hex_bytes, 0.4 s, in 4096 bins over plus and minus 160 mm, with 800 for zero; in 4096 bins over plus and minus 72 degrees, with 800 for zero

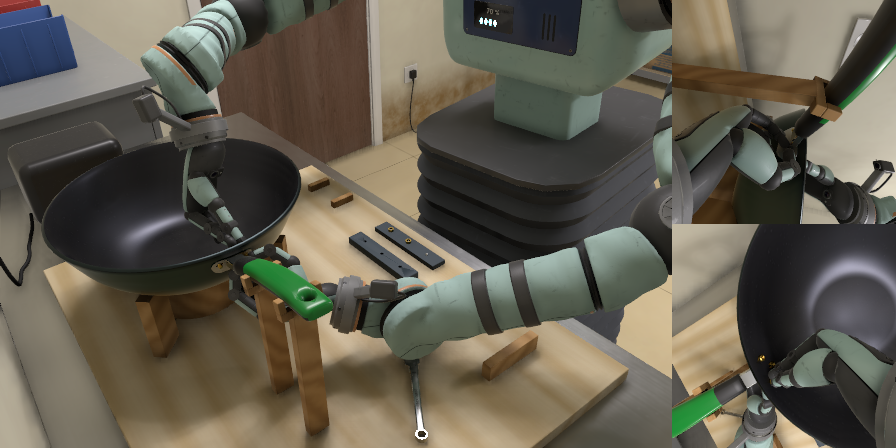R -143 380 548, 58 47 -67, -49 85 17, 0, tips 10 36 105, 18 38 104, 4 41 106. L -132 392 534, -60 -66 44, 80 -48 36, 0, tips 16 -30 90, 17 -46 92, 5 -37 54. Base. Camera 1397, -4 56 83, 100 7 0

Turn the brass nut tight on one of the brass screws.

8008037FC800800800FFF8008008008008008008008008008008008007FB7F7817FFF7EF8248197F07CA82080080081B800800800
